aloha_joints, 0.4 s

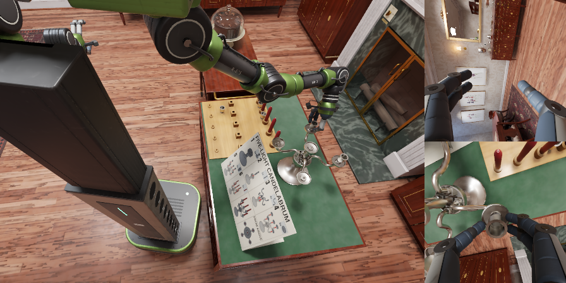R joints 60 42 42 -37 -103 -66, 308 -759 1017, -3 2 -100, 100 5 -3, 35, tips 0 -26 145, 12 26 146, -12 26 146. L joints 14 -19 140 0 -81 0, 501 325 1233, 95 24 -18, -17 -4 -98, 80, tips 0 49 146, 12 -48 147, -12 -48 147. Torso joints 824. Base. Camera -347 -345 1817, 53 5 -85, 12 -99 2
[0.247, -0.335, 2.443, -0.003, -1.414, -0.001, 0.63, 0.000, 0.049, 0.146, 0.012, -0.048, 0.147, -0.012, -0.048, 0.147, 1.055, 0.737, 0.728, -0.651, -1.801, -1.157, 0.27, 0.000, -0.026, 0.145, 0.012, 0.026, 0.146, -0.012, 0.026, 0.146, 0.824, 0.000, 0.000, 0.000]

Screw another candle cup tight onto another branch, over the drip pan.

[0.247, -0.335, 2.444, -0.003, -1.415, -0.001, 0.63, 0.000, 0.049, 0.146, 0.012, -0.048, 0.146, -0.012, -0.048, 0.146, 1.043, 0.550, 1.060, -0.707, -1.495, -1.766, 0.18, 0.000, -0.017, 0.142, 0.012, 0.019, 0.145, -0.012, 0.019, 0.145, 0.824, 0.000, 0.000, 0.000]
